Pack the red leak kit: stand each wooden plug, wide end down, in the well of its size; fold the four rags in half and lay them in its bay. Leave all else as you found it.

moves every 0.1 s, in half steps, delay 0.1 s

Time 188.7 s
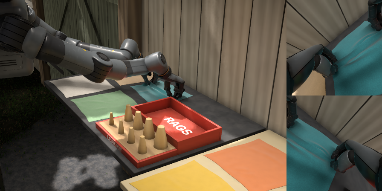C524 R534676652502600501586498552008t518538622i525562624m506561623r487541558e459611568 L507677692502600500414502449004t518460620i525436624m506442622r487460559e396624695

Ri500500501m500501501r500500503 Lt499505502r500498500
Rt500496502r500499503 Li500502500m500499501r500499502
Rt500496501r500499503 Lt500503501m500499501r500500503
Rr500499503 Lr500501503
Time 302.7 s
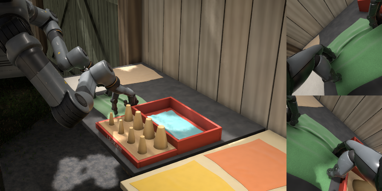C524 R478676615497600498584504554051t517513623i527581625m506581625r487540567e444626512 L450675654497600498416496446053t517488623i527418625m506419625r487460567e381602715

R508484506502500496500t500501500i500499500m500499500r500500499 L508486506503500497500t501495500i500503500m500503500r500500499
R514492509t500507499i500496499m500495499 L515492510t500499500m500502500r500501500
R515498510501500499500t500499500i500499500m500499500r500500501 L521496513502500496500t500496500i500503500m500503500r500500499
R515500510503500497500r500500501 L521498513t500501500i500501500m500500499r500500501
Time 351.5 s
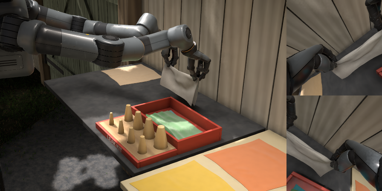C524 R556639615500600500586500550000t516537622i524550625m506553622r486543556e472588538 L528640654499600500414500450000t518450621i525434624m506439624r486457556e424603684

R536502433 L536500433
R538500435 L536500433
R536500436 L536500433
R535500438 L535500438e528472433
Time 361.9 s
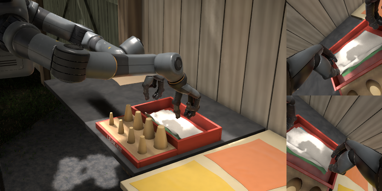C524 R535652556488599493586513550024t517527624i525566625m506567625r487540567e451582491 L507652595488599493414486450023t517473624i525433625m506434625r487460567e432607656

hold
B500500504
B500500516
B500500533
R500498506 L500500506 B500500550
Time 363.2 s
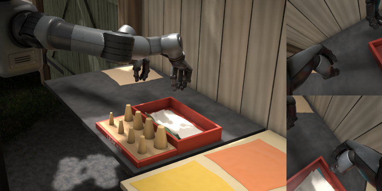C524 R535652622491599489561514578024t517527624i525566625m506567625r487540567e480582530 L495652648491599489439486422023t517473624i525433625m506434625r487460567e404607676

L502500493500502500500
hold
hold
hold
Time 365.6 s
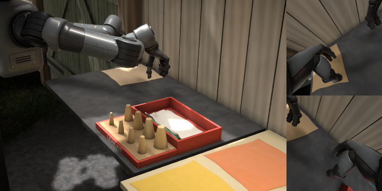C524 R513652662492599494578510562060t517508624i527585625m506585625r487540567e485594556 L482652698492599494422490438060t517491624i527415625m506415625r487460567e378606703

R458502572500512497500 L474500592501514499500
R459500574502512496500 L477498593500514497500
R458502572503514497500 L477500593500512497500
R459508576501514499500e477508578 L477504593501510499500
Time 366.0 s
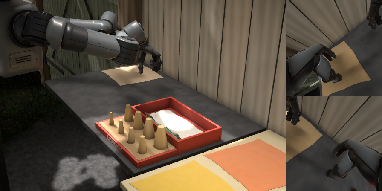C524 R504652677493600495583509555061t517508624i527585625m506585625r487540567e483598572 L477652718493600495416492447060t517491624i527415625m506415625r487460567e369603708

R460514581501512499500e471504587 L478510591501510499500
R465524582502508496500 L481520588500508497500
R472534581502506496500 L483530584502506496500
R481540570503504497500 L486538573
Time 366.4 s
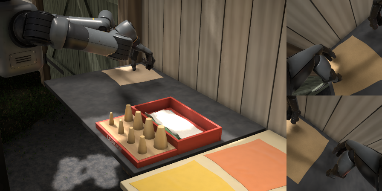C524 R496656695494600496587507548061t517508624i527585625m506585625r487540567e476600590 L473656738494600496412493452060t517491624i527415625m506415625r487460567e365601711

R488542558 L491540561503502497500
R493538545 L496536545
R496530534501500499500 L497528532501500499500
R499520523 L496518523
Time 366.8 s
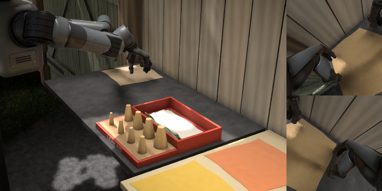C524 R494665707495600497588506547061t517508624i527585625m506585625r487540567e466602605 L471664750495600497412495454060t517491624i527415625m506415625r487460567e367603709

R500514514 L497510514
R500506506501500499500 L500504506
hold
hold
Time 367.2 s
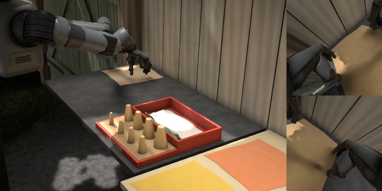C524 R494667710496600497588505547061t517508624i527585625m506585625r487540567e461603609 L471667753496600498412495454060t517491624i527415625m506415625r487460567e369603708

hold
hold
R500502500 L500502500
R500504500 L500506500
R500508500 L499510499
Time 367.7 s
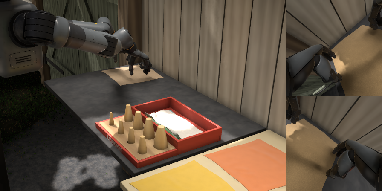C524 R494667710496600498588505547061t517508624i527585625m506585625r487540567e462603609 L471667753496600498412495453060t517491624i527415625m506415625r487460567e369603708

R500512500 L499514499
R500518500 L499520499
R500520500 L499524499
R499522501 L501526499
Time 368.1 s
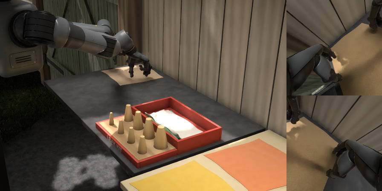C524 R494670710496600498588505547061t517508624i527585625m506585625r487540567e460604610 L471670753496600498412495453060t517491624i527415625m506415625r487460567e370604708

R499522501 L501524499
R500518500 L499522499
R500512500 L499518499
R500508500 L499510499
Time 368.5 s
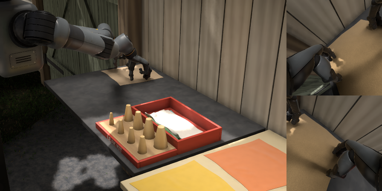C524 R494675710496600498588505547061t517508624i527585625m506585625r487540567e458605611 L471676752496600498412495453060t517491624i527415625m506415625r487460567e371606706

R500506500 L500506500
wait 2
R500504500
L500502500500500500500
hold
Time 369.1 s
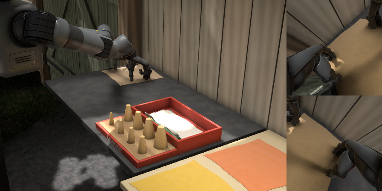C524 R494675710496600498588504547061t517508624i527585625m506585624r487540567e457606612 L471676752496600498412496453060t517491624i527415625m506415625r487460567e372607706

L500504500
L500506500
hold
L500506500
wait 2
R496504498 L496506498m500499500
R493504496 L492506497e490496507
R490504495 L489506494
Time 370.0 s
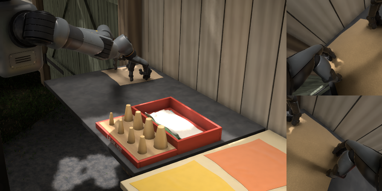C524 R494675710497600498588504547061t517508624i527585625m506586625r487540567e457606611 L470677752497600498412496453060t517491624i527415625m506415624r487460567e371607706

R489504494 L489506494
R488504492m500497500 L487506495m500502500
R489504494m500496500 L486508494m500503500
R489504494m500495500e510498493 L486508494i500502500m500504500
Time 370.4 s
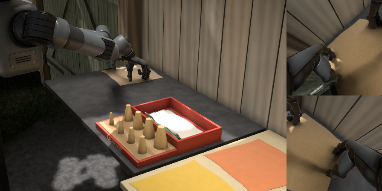C524 R492675709497600498588504547063t517508624i527585625m506589625r487540567e459607609 L469677751497600498412497454062t517492624i527413625m506412624r487460567e368607707

R489504494m500494500 L486508494m500505500
R489504494m500493500 L486508494i500503500
R489504494 L486508494m500505500
R487504495m500494500 L486508494i500503500m500505500
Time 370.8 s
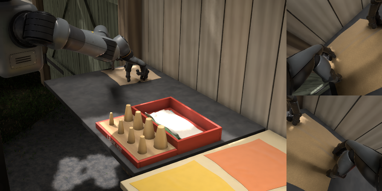C524 R490675708497600498588504547062t517508624i527585625m506587625r487540567e461607608 L467677750497600499411497454062t517492624i527413625m506413624r487460567e365608708

R486504494 L486508494i500504500m500505500
R488504492m500495499 L486508494m500506500
R489504494 L487508495
hold
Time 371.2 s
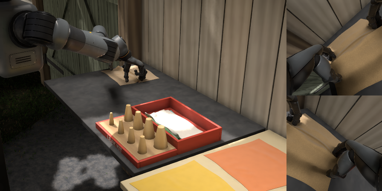C524 R488675707497600498588504547061t517508624i527585625m506585625r487540567e462607606 L465676749497600499411497454061t517492624i527415625m506414624r487460567e362608709

Rm500498500 L493508498
hold
Rm500500501
Rm500501501 Lm500503500
Rt500504500i500496500m500496500 L494506500t500496500i500505500m500506500
R499500501t500509500i499491500m500495500 L494504500t500491500i499510500m500510500
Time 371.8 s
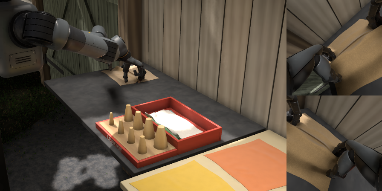C524 R487675706496600498588504547060t517508624i527586625m506582624r487540567e462607606 L464676748497600499411497454060t517492624i527415625m506416625r487460567e361608709

R500498500t500511500i499489500 L497500500t500497500i500501500m500501500
R501492501500500500500t500504500i500495500m500495500 L499494501i500501500m500501500
R506488503501500499500t500503500i500496500m500495500 L503490503500500500500t500497500i500505500m500504500
R510486505t500500499i500499500m500499500 L510486505501500499500i500505500m500505500
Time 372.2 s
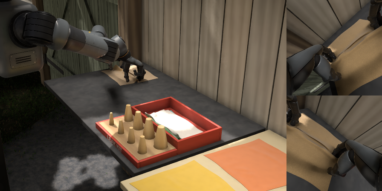C524 R487675706496600498588504547043t517517624i526576625m506577624r487540567e462607606 L463676749496600498412496453051t517487624i527419625m506420625r487460567e361608709

R514490506502500496500t500506499i500496499m500498499r500500499 L513488505501500499500t500496500i500505500m500505500
R517492506502502496500t500502500i500499500m500499500r500500501 L517490506502500496500t500499500i500501500m500501500
R517494506502500496500t500504500i500498500m500498500r500500499 L517492506t500493499i500504499m500504499r500500499
R515494508502500496500t500499501i500501501m500501501r500500501 L514496506503500497500t500498500i500502500m500501500r500500501
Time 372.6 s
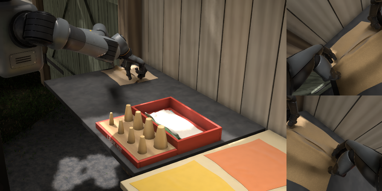C524 R490673708498600499589502546037t517520623i526573624m506574624r487540566e462606607 L466674750498600499412498453042t517483624i526425625m506425625r487460567e362607709

R511498506503500497500t500499500m500500501 L510498505t500496500i500503500m500503500r500500499
R506500503 L504500502t500501500i500499500m500499500r500500501
Li500499500m500499500
R499500501 L499500501t500501500i500499500
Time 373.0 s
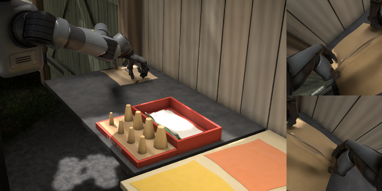C524 R492672709500600500589500546038t517520623i526574625m506574625r487540567e462606607 L468673751499600500412499453035t517479623i526427624m506428624r487460566e365607708

hold
hold
hold
R500502500 L499502499
R499504499 L499506499
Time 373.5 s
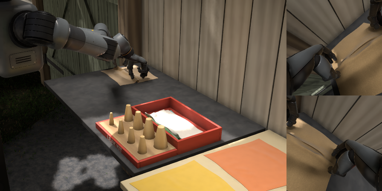C524 R492672709500600500589500546038t517520623i526574625m506574625r487540567e461606608 L468673751499600500412499453037t517480623i526426624m506426624r487460567e365607708

R497508500 L497510500
R499512499 L497514500
R499516499 L499516499
R500514500 L497514497500500497500
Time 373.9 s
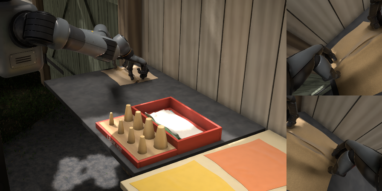C524 R492674709500600500588500547038t517520623i526574625m506574625r487540567e461607608 L468675751499600500412499453037t517480623i526426624m506426624r487460567e365608708

R500510500 L499510499
R499506499 L499506499
hold
R500506500500500500500m500500499
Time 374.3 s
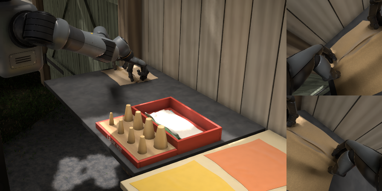C524 R492676709501600501589499547038t517520623i526574625m506574625r487540567e460607608 L468677751501600500412501453038t517480623i526426624m506426624r487460567e364609707

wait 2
Ri500499499
hold
R500504500
Li500501501m500500501
Rt500502500r500500499
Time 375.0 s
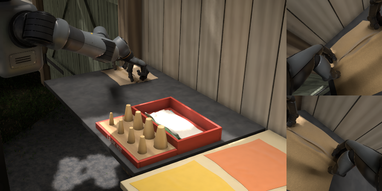C524 R492676709501600501589499547038t517520623i526573624m506574624r487540567e460607608 L468677751501600500412501453037t517480623i526426625m506426625r487460567e364609707

Rt500507499i500498500m500497500r500500497
Rt501511498i500496499m500495499 Lt500498500i500505500m500503500
Ri500496500r500500497 Lt500495500i499508499m500506499
Ri500496500m500496499r500500497 Li499508499
Rt500503500m500497500r500500497 Lt500496500i500503499m500506500
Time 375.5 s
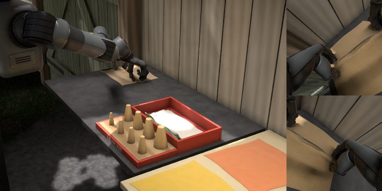C524 R492676709501600501588499547025t518529622i526570624m506570623r487540564e460608608 L468677751501600500412501453032t517477623i526428625m506430625r487460567e364609708

Rt500502500i500497500r500500497 Lt500496500m500505500
Rt500502500m500498500r500500497 Lm500505500
Rt500503500i500496499m500498500 Lt500496500i500501500m500505500
Ri500496499m500498500r500501497 Lt500496500m500505500
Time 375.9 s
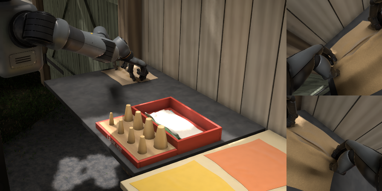C524 R492676709501600501589499547020t518532622i526569624m506567623r487541560e460608608 L468677751501600500412501453025t517474624i526429625m506436625r487460567e364609708

Ri500496499m500498500 Lt500495500m500505500
Rt500502500i500496500m500498500 Lt500494500m500505500
Rm500498500r500501499 Lt500494500m500505500
Rt500502500i500498500m500498500 Lt500498500m500506500
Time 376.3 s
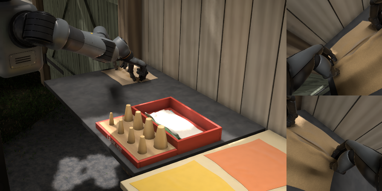C524 R492676709501600501588499547015t518534622i525564624m506566623r487542557e460608608 L467677750501600500412501453021t517473624i526430625m506442625r487460567e364609708

Rt500502500i500498500m500497500r500501499 Lt500499499m500506500
Rt500502500i500498500 Lm500506500
Rt500502500i500498500m500497500 Lm500507499
Rt500503500i500497500m500497500 Lt500496499i500502499m500502498r500500499
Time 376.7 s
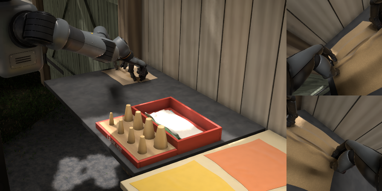C524 R492676709501600501588499547011t518536622i525562624m506564624r486543556e460608608 L468677751501600500412501453017t517472624i526430625m506447625r487460567e364609708

Lt501492498i500504499m500502497r500500498
Rt500503499m500496499 Lt501489498i500505499m500503498r500500497
Ri500497499m500496499 Lr500500497
Rt500502499 Lr500500497
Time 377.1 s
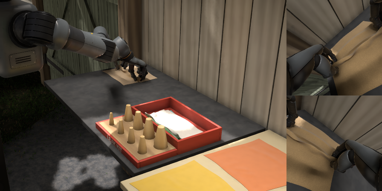C524 R492676709501600501589499547007t518538622i525560624m506562624r486543556e460608608 L468677751501600500412501453008t517465622i526431624m506450623r487460565e364609707

Li500505499m500502499r500500497
Ri500498500 Lt500496499m500503499r500500497
Lr500500497
Lr500500497
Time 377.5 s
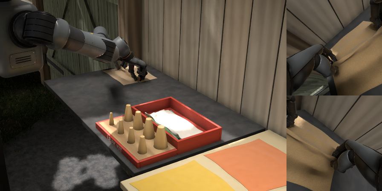C524 R492676709501600501589499547003t518540621i525559623m506559623r486543556e460608608 L468677751501600500412501453005t518463622i525434624m506450624r487460561e364609707

Rm500499500 Lt500496499i500503500m500504499
Rt500501500i500498499 Lr500499498
Lt500495499
Li500502500m500505498
R500502500 Lr500499499
Lt500494498i500502500
Lr500499499
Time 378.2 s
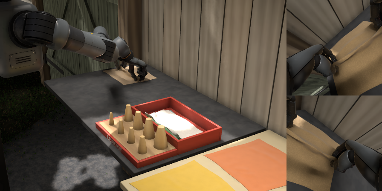C524 R492676709501600501589499547002t518540621i525558623m506558623r486543556e460608608 L468677751501600500412501453001t518462623i525439624m506451624r487458557e364609707

Lm500506498
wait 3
Li500501500
hold
Lt500494498
hold
Rt500503500i500497500m500498500 Lt500492498i500501500m500507497
Rt500509497i500495498m500496498r500500501 L497504500t501486495i500504498m500510495
R500500500t501510496i499494498m500495498 L497502500t501485495i500504498
R500498500t501510496i499493498m500494498 Li500504499
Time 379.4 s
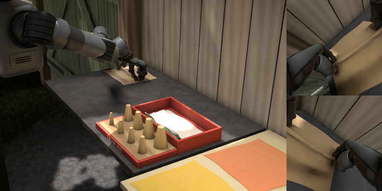C524 R492676709501600501588499547000t518541621i524557623m506557623r486543557e460608608 L468677751501600500412501453000t519460622i524442623m506451625r486457557e364609708

R500496500 L499500501m500510495
R500494500r500500499 L499498501t500487495
R500494500t501511496 L500496500
R500492500i499493498 L500492500i500503499
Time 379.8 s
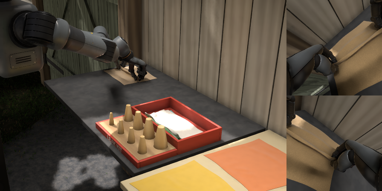C524 R492675709501600501589499547000t518541621i524557624m506556623r486543557e460607608 L467677751500600500412500453000t519459622i524443623m506452625r486457557e364609708

R500488500 L500488500
R501486499m500495498 L500486500
R501484499 L500484500
R500482500t501512496 L500480500
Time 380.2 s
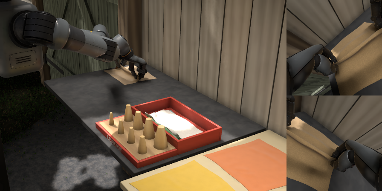C524 R492673709501600501589499546000t517541621i524557624m506556623r486543556e461607607 L467675751500600500412500453000t519459622i524443623m506452625r486457557e363608708

R499480501i499492497 L500478497
R500480500e508486500 L500480497
R500482500m500494498 L500484500
R501488499 L500488500
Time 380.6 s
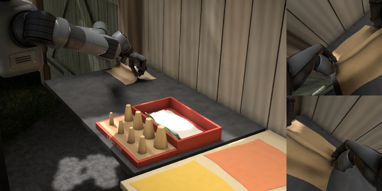C524 R492669709501600501589499546000t517542622i524557624m506556623r486543556e463605607 L467670750500600500412500453000t519459622i524443623m506452625r486457557e362607709

R500494500 L500494500
Rt502513495
hold
Ri499491497
hold
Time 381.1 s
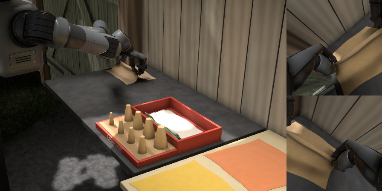C524 R492668709501600501589499546000t517541622i524557624m506555623r486543556e463604607 L468669751500600500412500453000t519459622i524443623m506452625r486457557e362606709

hold
R499498499m500494497 L500496500
R499494499 L499492499
R499486499 L499486499
R499478499 L497482497
R497472497 L497472497
